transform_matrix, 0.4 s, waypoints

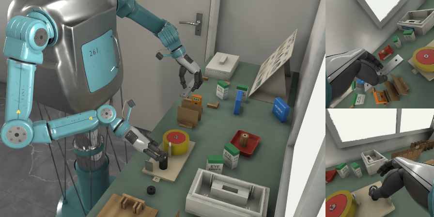R 428 -136 110, 50 53 -68, 74 -67 3, 57, tips 16 11 124, 24 82 126, 6 82 125. L 423 170 208, 0 0 -100, -100 1 0, 21, tips 15 -29 124, 21 -65 126, 4 -66 125. Base. Camera 774 -898 846, -33 76 -56, 91 41 2
right matrix: 0.438 0.744 0.504 0.428 0.520 -0.668 0.533 -0.136 0.733 0.029 -0.679 0.110; gripper: 0.057; thumb: 0.016 0.011 0.124; index: 0.024 0.082 0.126; middle: 0.006 0.082 0.125
left matrix: -0.012 -1.000 0.003 0.423 -1.000 0.012 0.001 0.170 -0.001 -0.003 -1.000 0.208; gripper: 0.021; thumb: 0.015 -0.029 0.124; index: 0.021 -0.065 0.126; middle: 0.004 -0.066 0.125
base: 0.000 0.000 0.000

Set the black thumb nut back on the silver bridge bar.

right matrix: 0.339 0.910 0.237 0.429 0.845 -0.406 0.349 -0.160 0.414 0.082 -0.906 0.120; index: 0.024 0.083 0.126
left matrix: -0.011 -1.000 0.002 0.426 -1.000 0.011 0.001 0.131 -0.002 -0.002 -1.000 0.196; gripper: 0.007; thumb: 0.015 -0.040 0.121; index: 0.022 -0.056 0.123; middle: 0.004 -0.062 0.124
